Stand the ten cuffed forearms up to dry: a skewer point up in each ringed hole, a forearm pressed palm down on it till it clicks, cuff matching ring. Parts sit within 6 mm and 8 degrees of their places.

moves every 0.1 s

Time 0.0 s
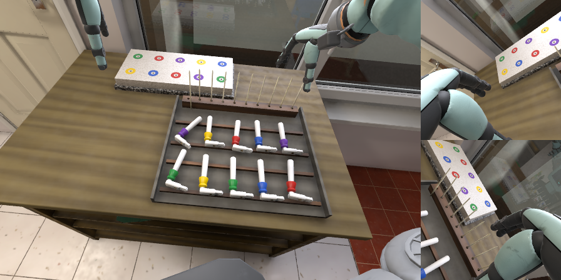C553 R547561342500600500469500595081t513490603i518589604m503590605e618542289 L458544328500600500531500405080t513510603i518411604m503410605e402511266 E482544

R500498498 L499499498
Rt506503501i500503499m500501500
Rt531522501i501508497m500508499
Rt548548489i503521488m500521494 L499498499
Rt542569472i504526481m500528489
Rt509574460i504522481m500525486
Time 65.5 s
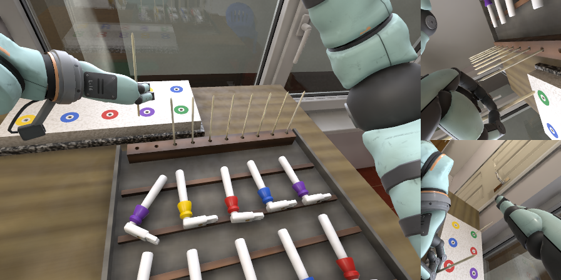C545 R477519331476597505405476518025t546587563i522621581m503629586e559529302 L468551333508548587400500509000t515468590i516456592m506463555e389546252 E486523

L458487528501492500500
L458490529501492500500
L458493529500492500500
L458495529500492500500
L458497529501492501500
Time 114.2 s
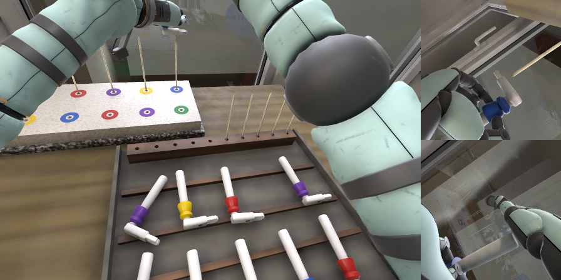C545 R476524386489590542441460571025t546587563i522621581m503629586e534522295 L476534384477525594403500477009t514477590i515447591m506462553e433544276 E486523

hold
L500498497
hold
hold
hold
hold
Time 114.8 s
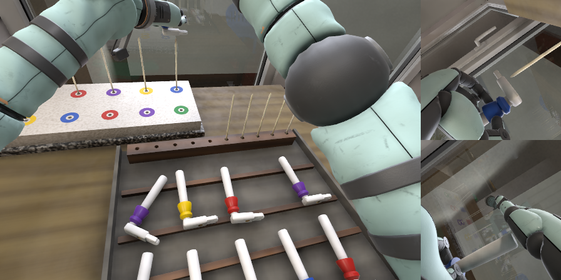C545 R476524386489590542441460570025t546587563i522621581m503629586e534522296 L476534384477525594403500477009t514477590i515447591m506462553e433545276 E486523

L502498497
hold
L501499497
hold
hold
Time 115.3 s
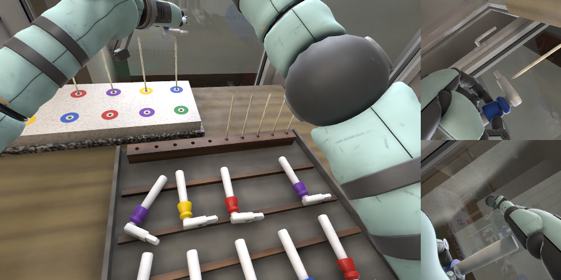C545 R476524386489590542441460570025t546587563i522621581m503629586e534522296 L476534384477525594403500477009t514477590i515447591m506462553e433545276 E486523

R500507495 L500500495501499499500
R498515495 L501501493502498499500
R499517497 L501503495
R499514498 L500504497501500500500
R500511498501500501500 L500505497
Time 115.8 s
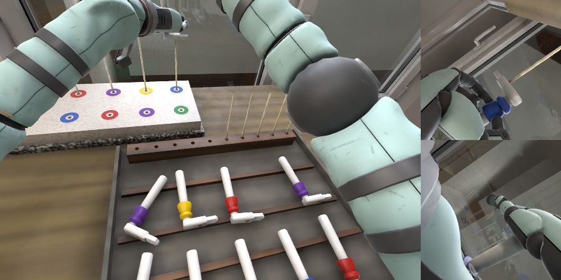C545 R474531386489590542441460570025t546587563i522621581m503629586e537528298 L476537382476523594403501475009t515477590i516446591m506462553e431548275 E486523

R501510498 L500504497
R501511498 L501504498
R501513499 L500506499
R501515500 L500507499
R501515501 L500508500
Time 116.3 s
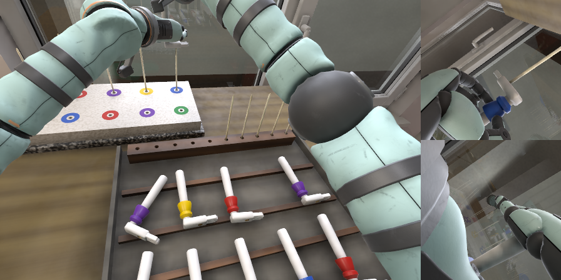C545 R474536386488590543442459570025t546587563i522621581m503629586e540532301 L476541383476523594403502475009t515477590i516446592m506462553e431551276 E486523

R501515501 L500506500
R501514501 L500505499
R501514501 L500503499
R501514502 L500500500
R501516504 L500499501
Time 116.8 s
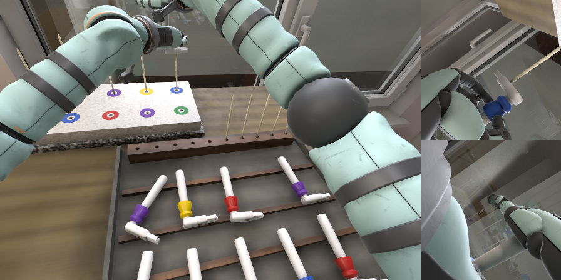C545 R474540387488590543442459570025t546587563i522621581m503629586e540535302 L476544384476523594403502475009t516477590i516446592m506462553e431553276 E486523

R501520506 L500500502
R502520506
R503520506500500499500
R503520507
hold
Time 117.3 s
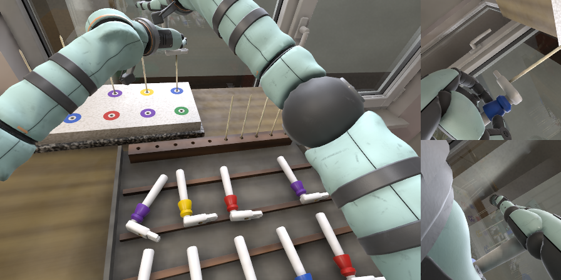C544 R473540387488590542441460570025t546587563i522621581m503629586e538535302 L476545385476523594403502475009t516477590i516446591m506462553e431553277 E486523

R503518507
R504508506
R505497504
R506485499 L499499501500500499500
R508475492 L498499499
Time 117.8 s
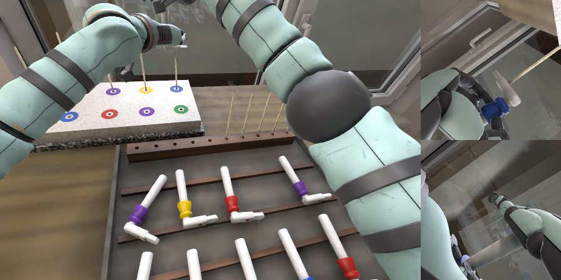C545 R475535386489590541441461571025t546587563i522621581m503629586e539532299 L476544384476523594403503475009t514476590i515446591m506462553e431552275 E486523

R506468490 L498499496500500498500
R502472493 L498499495
R500484496
R500495498
hold
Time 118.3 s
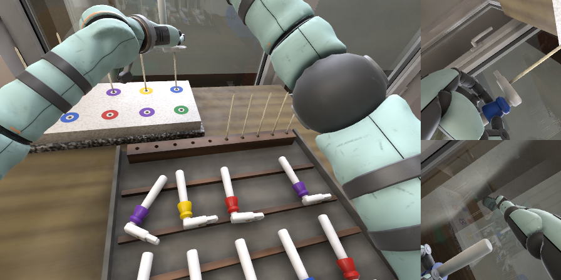C545 R476527384489590542441460570025t546587563i522621581m503629586e539527299 L475544383477524594403504475009t514476590i515446592m506462553e430553275 E486523

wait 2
Lt502494498
R501501497 L500500498
R502502497
L500501498
hold
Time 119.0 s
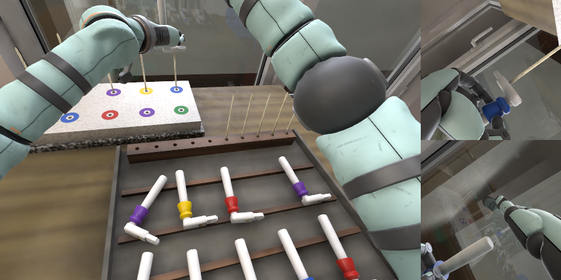C545 R476527384489590543441459570025t546587563i522621581m503629586e539528299 L475544383477523594403504475009t515477590i515447592m506462553e430553275 E486523

hold
R513498491499495501500e519506506 L500500497t501496498i501506497
R527496485498490501500 L500499497t500499500i500502500
R536496482497488501500 L501499498t500501500i500499500
R537495480497487501500 L500499498t500502500i500499500
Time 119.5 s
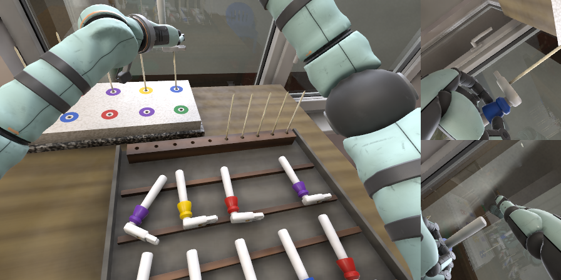C545 R488526378482591538432460562025t546587563i522621581m503629586e553532302 L475544383477524594403504475011t515477591i515445592m506462553e429553275 E486523

R532495482497489501500 L498499497t500503500i500498499
R524496486497491501500 L497499496t500503500i500498499
R512497491 L500499492t499504500i499494500m500501502
R504498496 L503499487i498494500m500500505
L504499480i499496500m500500505
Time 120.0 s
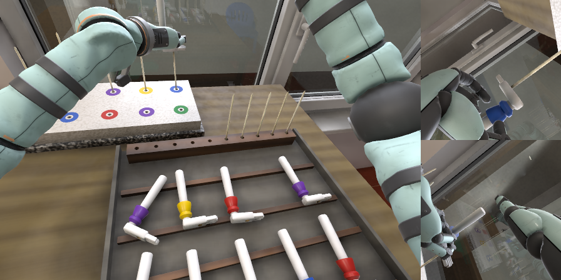C545 R496525373477591533427461556025t546587563i522621581m503629586e564535302 L475544380477524594403504475018t514482591i514439592m506463555e427555274 E486523

L505499473499500499500m500500505
L507499463493500498500i500501500m500500504
L511500455487501497500i500501500m500501504
L516502454484501496500
L520505455483501496500
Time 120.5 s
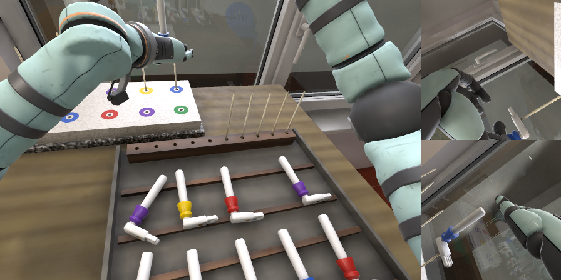C545 R496525374477592533427461556025t546587563i522621581m503629586e564535302 L481546358479542588403504475019t514483591i514439591m506464562e421560271 E486523

L522506456483501497500
L523506456482501497500
L525507456482501496500
L525507457483501496500
L525508458482501496500
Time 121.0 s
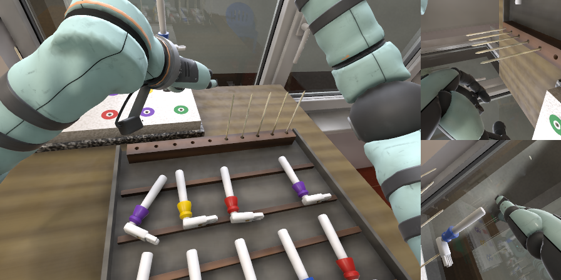C545 R496525374477592533427461556025t546587563i522621581m503629586e564535302 L495551334484569571403503475019t514483591i514439591m506464562e422558272 E486523

L525508458482501496500
L525508458482501497500
L524507458483501497500
L522506462484501497500
L518505467486501497500
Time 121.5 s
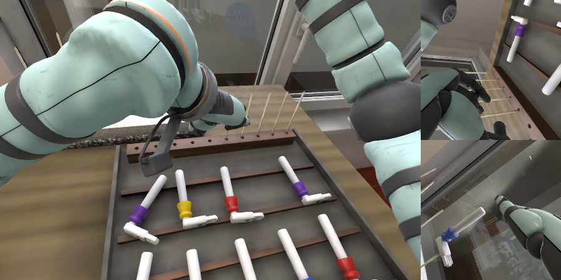C545 R496525374477592533427461556025t546587563i522621581m503629586e564535302 L507557312489588547403501476019t514483591i514439591m506464562e427553274 E486523

L514504473489500497500
L510503479492500498500
L505501488
hold
L500498499499500500500
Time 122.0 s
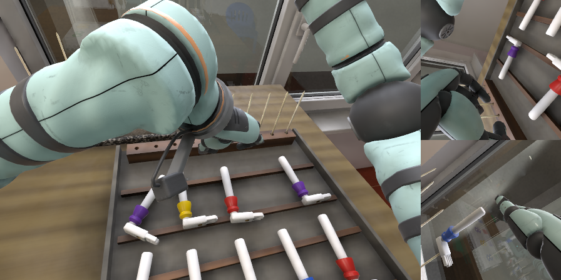C545 R496525374477592533427461556025t546587563i522621581m503629586e564535302 L511558304491592539403501476019t514483591i514439591m506464562e428551275 E486523

hold
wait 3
R499498499 L499498499
R498497499 L499497500
hold
hold
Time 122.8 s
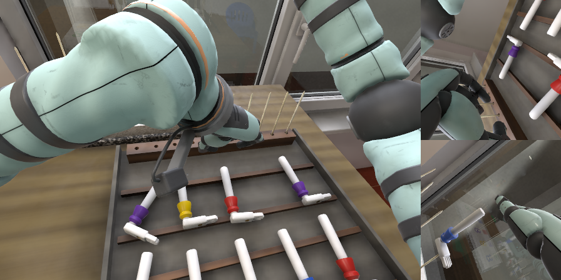C545 R496525374477592533427461556025t546587563i522621581m503629586e564534302 L511558305491592538403501475019t514483591i514439591m506464562e429551275 E486523

hold
B500504500
B500516500
B499532499
B499543498
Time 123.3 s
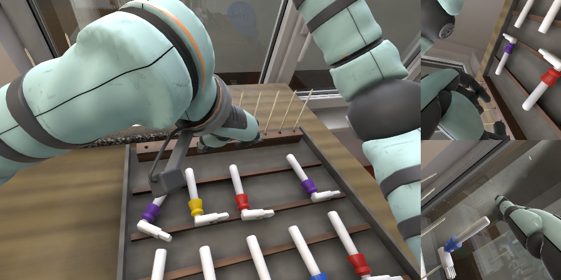C545 R495525374477591533427461556025t546587563i522621581m503629586e564534302 L510558304491592538403500475019t514483591i514439591m506464562e429551275 E486523

B499546498
B499541498
B500529499
B500512500
hold
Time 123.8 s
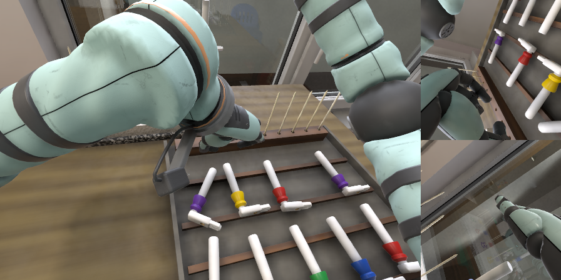C545 R496525374478592533426462556025t546587563i522621581m503629586e565534303 L512558305492592538403501475019t514483591i514439591m506464562e431551275 E486523

hold
R501498498
hold
hold
hold
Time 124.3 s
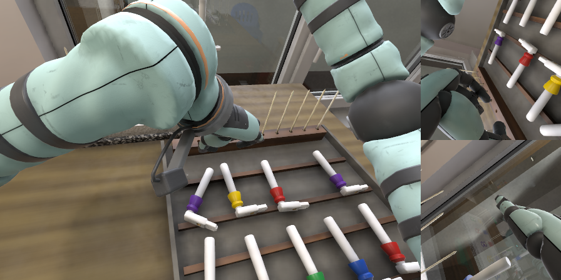C545 R496525374477592533427461556025t546587563i522621581m503629586e564534302 L511558305491592538403501475019t514483591i514439591m506464562e429551275 E486523

hold
L495507494493500499500
L491516488486500497500
L500517485483500496500
L513516485483501496500
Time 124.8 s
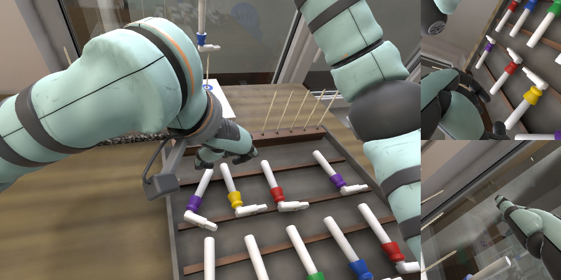C545 R496525374477592533427461556025t546587563i522621581m503629586e564534302 L511565299496598519403500476019t514483591i514439591m506464562e427554274 E486523

L523518490484501496500
L525521496486500497500
L517521499491500498500
L507519500496500498500
L501510499499500499500
